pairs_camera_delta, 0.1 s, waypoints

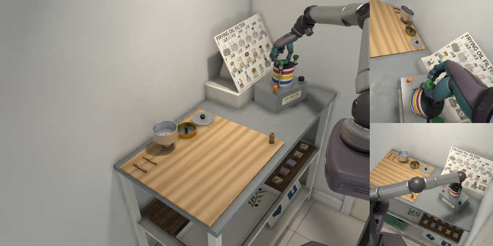R 452 -290 1454, 9 80 59, -99 -1 16, 26, tips 15 26 124, 24 67 125, 6 67 125, -10 40 66, -21 39 59. Base. Camera 1769, -8 -81 -59

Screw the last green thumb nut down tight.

position x=+1 y=+1 z=+0 rotation rx=-2.1 ry=-16.1 rz=-11.4 grip=-4 thumb thumb_x=+0 thumb_y=-1 thumb_z=+0 index index_x=+0 index_y=-5 index_z=+0 middle middle_x=+0 middle_y=-5 middle_z=+0 ring ring_x=+0 ring_y=+0 ring_z=+0 little little_x=+0 little_y=-1 little_z=-1 | base forward=+0 left=+0 turn_left=+0.0
